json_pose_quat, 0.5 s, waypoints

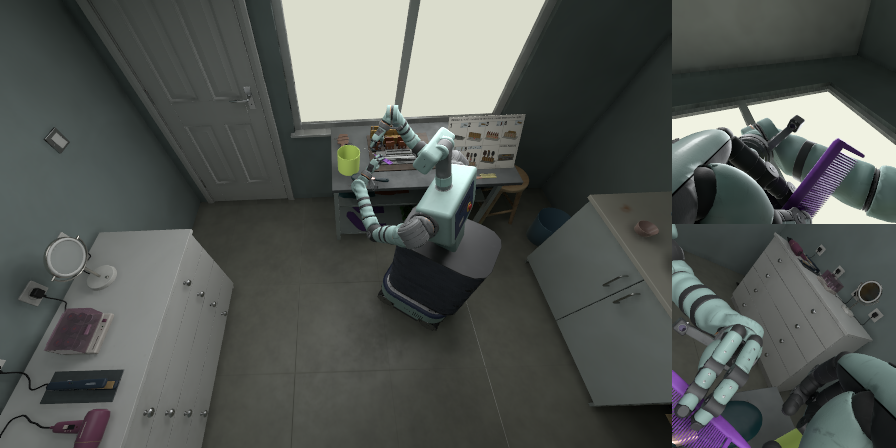R 530 -206 954, -2 10 -99, 35 93 9, 14, tips 14 21 91, 14 58 92, 6 36 62. L 477 -194 923, -16 -98 -14, -3 15 -99, 0, tips 13 -31 105, 17 -41 105, 4 -42 105. Base. Camera 11 900 1996, 34 -46 -82, -83 -55 -4
{"right": {"position": [0.530, -0.206, 0.954], "rotation": [0.020, -0.178, -0.983, -0.049], "gripper": 0.014, "thumb": [0.014, 0.021, 0.091], "index": [0.014, 0.058, 0.092], "middle": [0.006, 0.036, 0.062]}, "left": {"position": [0.477, -0.194, 0.923], "rotation": [0.072, -0.042, -0.755, 0.651], "gripper": 0.000, "thumb": [0.013, -0.031, 0.105], "index": [0.017, -0.041, 0.105], "middle": [0.004, -0.042, 0.105]}, "base": [0.000, 0.000, 0.000]}

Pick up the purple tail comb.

{"right": {"position": [0.531, -0.207, 0.974], "rotation": [0.019, -0.178, -0.983, -0.049]}, "left": {"thumb": [0.014, -0.042, 0.101], "index": [0.017, -0.035, 0.103], "middle": [0.004, -0.039, 0.104]}}
